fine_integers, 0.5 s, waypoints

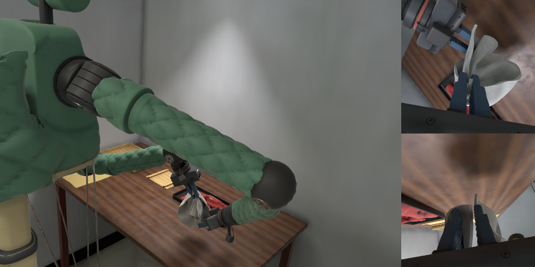R 518 -335 94, -1 77 -64, -100 -1 0, 19. L 500 -291 220, 34 -32 -89, -46 76 -45, 6. Base. Camera -443 -1088 957, 71 60 -35, 67 -74 9
51837,-33507,9376,-17096,16957,7974,1908,49980,-29101,21985,-8040,27207,-6020,565,0,0,0

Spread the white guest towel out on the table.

51996,-33474,9356,-17076,16956,8005,824,49964,-29111,21992,-8021,27192,-6050,470,2,-3,3
